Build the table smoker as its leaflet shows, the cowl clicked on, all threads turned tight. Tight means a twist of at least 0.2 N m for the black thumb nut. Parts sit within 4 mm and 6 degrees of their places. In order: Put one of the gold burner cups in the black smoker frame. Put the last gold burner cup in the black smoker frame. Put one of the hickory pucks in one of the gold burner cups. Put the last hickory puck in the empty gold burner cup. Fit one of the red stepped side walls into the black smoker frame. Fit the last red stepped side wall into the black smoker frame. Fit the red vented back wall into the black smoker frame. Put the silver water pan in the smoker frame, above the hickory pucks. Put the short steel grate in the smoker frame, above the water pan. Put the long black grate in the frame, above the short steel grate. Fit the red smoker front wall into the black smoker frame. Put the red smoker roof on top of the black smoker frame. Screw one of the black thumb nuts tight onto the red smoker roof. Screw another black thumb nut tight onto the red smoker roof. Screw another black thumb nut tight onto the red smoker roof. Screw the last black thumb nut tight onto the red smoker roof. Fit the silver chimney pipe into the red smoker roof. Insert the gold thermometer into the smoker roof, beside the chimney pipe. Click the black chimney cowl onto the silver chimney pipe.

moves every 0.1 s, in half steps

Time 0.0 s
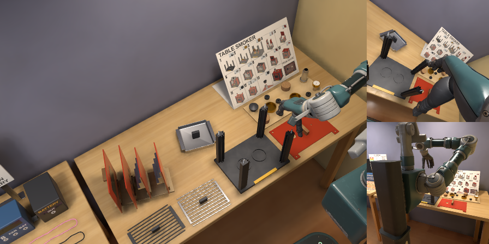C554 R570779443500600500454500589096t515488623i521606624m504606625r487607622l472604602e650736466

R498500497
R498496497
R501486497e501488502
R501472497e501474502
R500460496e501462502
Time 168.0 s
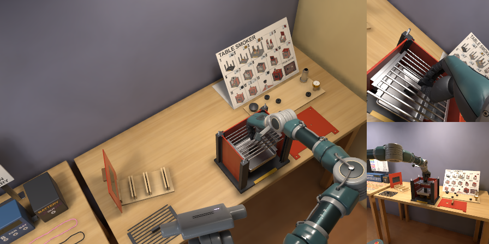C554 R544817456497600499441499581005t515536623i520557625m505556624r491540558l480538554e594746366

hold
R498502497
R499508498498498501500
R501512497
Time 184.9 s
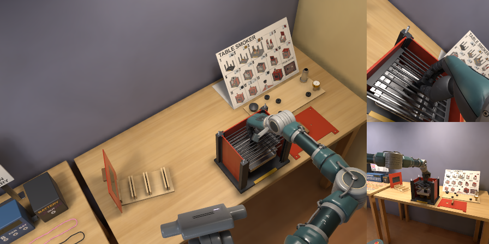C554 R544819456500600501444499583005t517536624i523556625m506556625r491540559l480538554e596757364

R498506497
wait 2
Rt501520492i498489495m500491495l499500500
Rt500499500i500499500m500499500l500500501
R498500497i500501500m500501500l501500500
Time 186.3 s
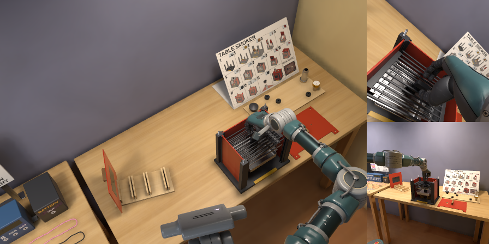C554 R544814456500600501444499583030t516524624i523569625m506569625r491539563l479539558e596755364

R468432513500498500500r500500502
R439442527500496500500
R418458538499496498500r499500502
R414476540499496498500r499501501
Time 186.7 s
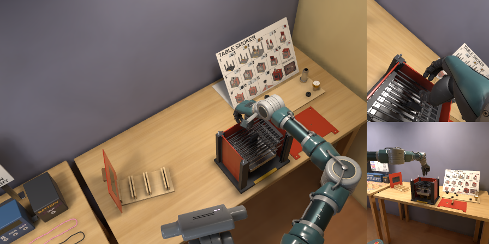C554 R531803463500600500442500581030t515524624i523569625m506569625r490539565l479539559e588751371

R425488536
R447494524500498500500r500501501
R465496515e463494524
R482498505e480494513
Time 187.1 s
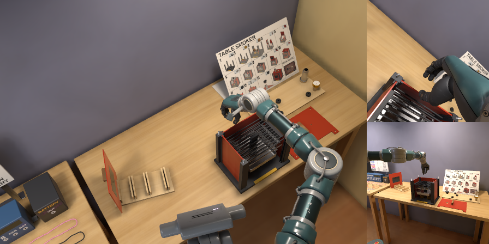C554 R521802468500600500441500581030t515524624i523569625m506569625r490540566l479539559e578750379

R491498501
hold
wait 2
B500497505
B500493513
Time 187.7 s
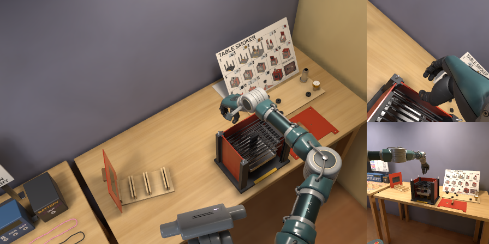C554 R521802469500600500441500580030t515524624i523569625m506569625r490540566l479539559e577749379

B501488522
B501484531
B501479539
B501475548
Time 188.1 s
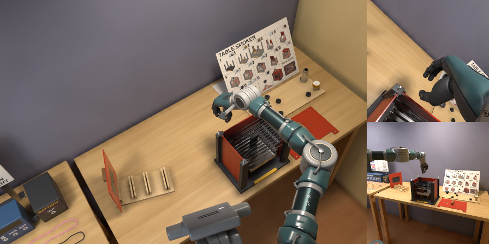C554 R512802471500600500434500575030t515524624i523569625m506569625r490540566l479539559e576750386

B502471555
B503467562
B503464568
B503461573
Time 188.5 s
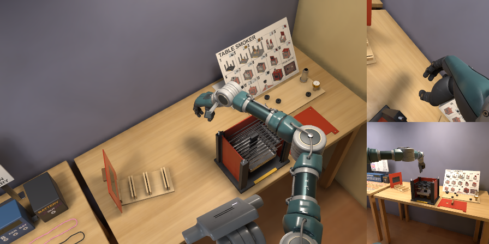C554 R493802473500600500422500562030t515524624i523569625m506569625r490540566l479539559e571750401

B504459577
B504457581
B505456584
B504455585
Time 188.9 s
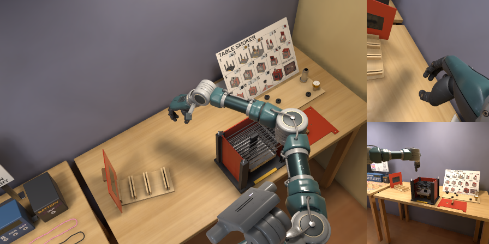C554 R468802470500600500410500543030t515524624i523569625m506569625r490540566l479539559e560750418

B505455585
B504456585
B505457583
B504458581
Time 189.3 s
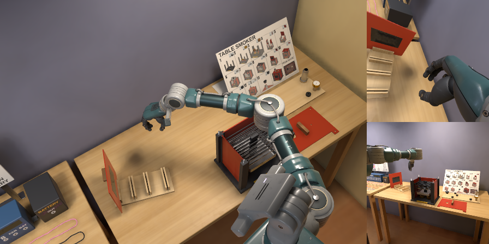C554 R443802461500600500402500519030t515524624i523569625m506569625r490540566l479539559e545750433

B504459577
B503462573
R502498496 B503465567
B502468561
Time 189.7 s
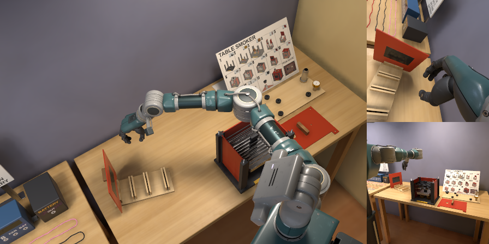C554 R424802449500600500400500498030t515524624i523569625m506569625r490540566l479539559e529749443

B502471554
B501475546
B501480538
B501485530
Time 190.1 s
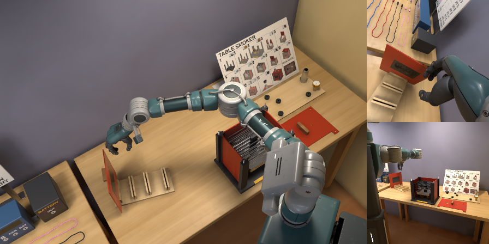C554 R413802438500600500401500484030t515524624i523569625m506569625r490540566l479539559e518749448

B501489521
B500494511
hold
hold
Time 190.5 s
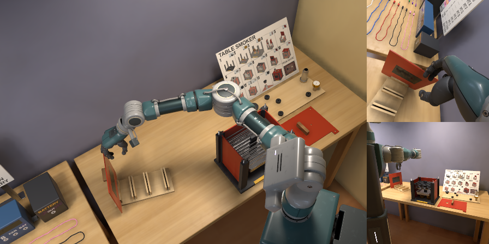C554 R410802435500600500402500480030t515524624i523569625m506569625r490540566l479539559e515749449

hold
hold
hold
R491498489
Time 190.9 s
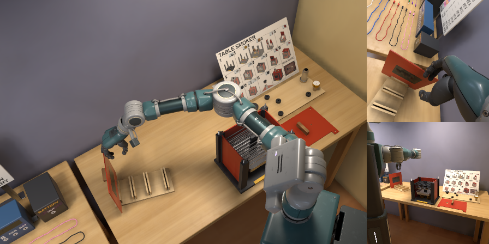C554 R410802435500600500402500480030t515524624i523569625m506569625r490540566l479539559e515750449

R477498479500498500500
R462502467
R455508462500496500500
R455514462
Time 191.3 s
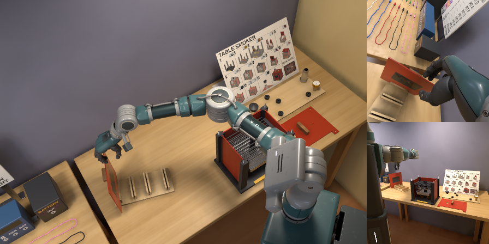C554 R403803430500600500402500478030t515524624i523569625m506569625r490540566l479539559e508751443

R462522470500496500500
R477524479
R490522488
R497512495501500502500
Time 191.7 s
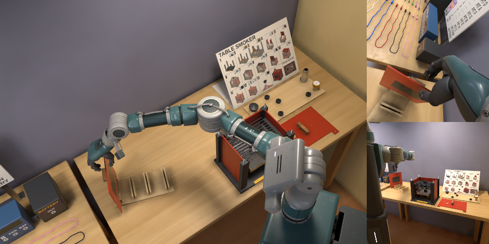C554 R397808426501600499403500476030t515524624i523569625m506569625r490540566l479539559e502754437

hold
hold
hold
R501510494
R501522494
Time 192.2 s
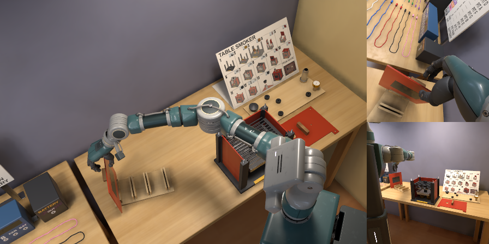C554 R396809426500600500403500476030t515524624i523569625m506569625r490540566l479539559e501755436

R502534496
R501536497
R502532496
R502522496e496506493
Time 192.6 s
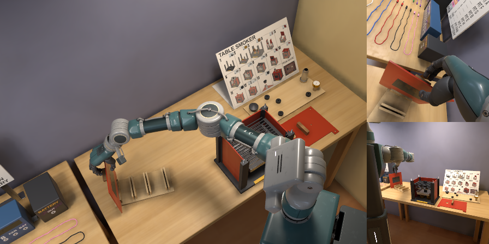C554 R396816426500600500403500476030t515524624i523569625m506569625r490540566l479539559e501759435

R503512498e497502495
hold
hold
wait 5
Rt500505500i500495500m500495500
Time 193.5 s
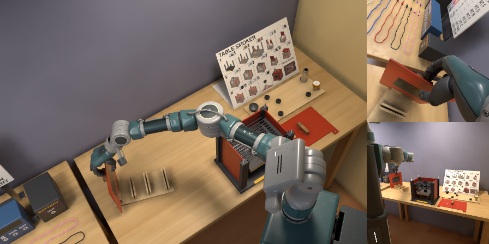C554 R396818426500600500403500476030t515524624i523569625m506569625r490540566l479539559e501759435

hold
Ri500495500m500495500
Rt500504500i500495500m500495500
Rt499504500i500495500m500495500
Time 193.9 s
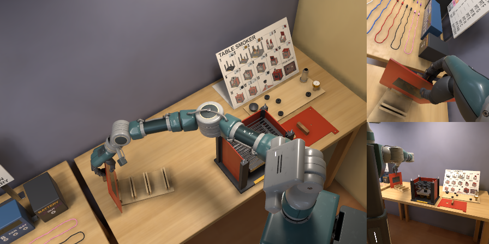C554 R396818426500600500403500476018t516530624i523562626m506562625r490540566l479539559e501759435

Ri500495500m500495500
Rt500504500i500494500m500495500
Rt500504500i500494500m500495500
Rt500504500i500494500m500495500
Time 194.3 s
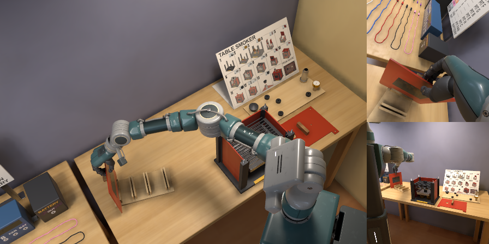C554 R396818426500600500403500476006t515534624i524556626m506556626r490540566l479539559e501759435

Rt500504500i500494500m500495500
Rt500504500m500495500
Rt500501500m500499500
Rt502515494i498491496m500494496r500500499l500500499
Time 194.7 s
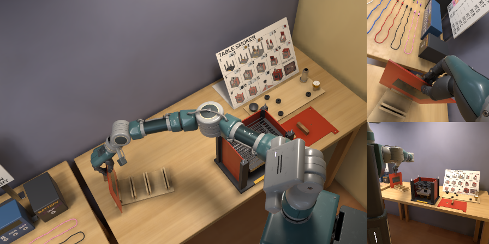C554 R396818426500600500403500476002t515536625i524552626m506553626r490540566l479539559e501758435

R503500498t504530486i496485493m499487492r500500497l500500497
Rt506540477i494480489m498482488l501500497
Rt505538478r500500497
Ri494479489m499482489r500500497l501501498
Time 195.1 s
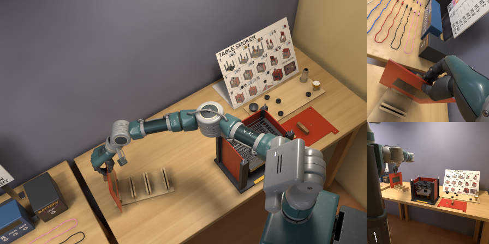C554 R396818426500600500403500476000t515539624i524551626m507551624r490540563l479539556e501759435

Rl501500498
Rt505537479r500500497l500500498
Rr500500497l500500498
hold
Rl501498500
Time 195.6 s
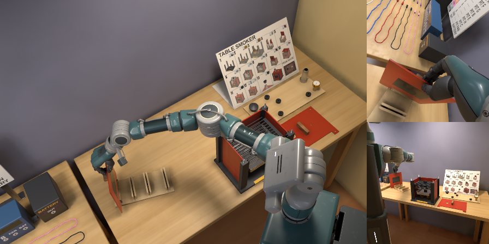C554 R396818426500600500403500476000t515539623i523551626m506551625r490540559l479539554e501759435

hold
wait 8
R502478496
R502456496
R502428496501496502500
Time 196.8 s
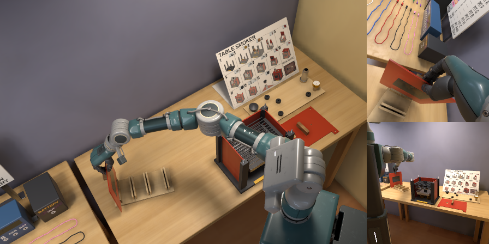C554 R396815426500600500403500476000t515539623i523551626m506551625r490540559l479538554e501757436

R504410495501488502500
R506402494500476500500
R508400495500468500500
R512402492500462500500
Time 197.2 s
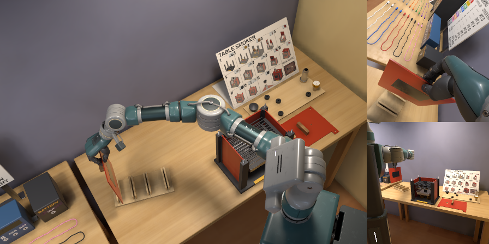C554 R397796426499600500407499462000t515539623i523552626m506551625r490540559l479538554e501750436

R516404492500460500500e485460476
R524406489498460501500e487456480
R532408487498462501500e491458482
R541412486498462501500e494464487
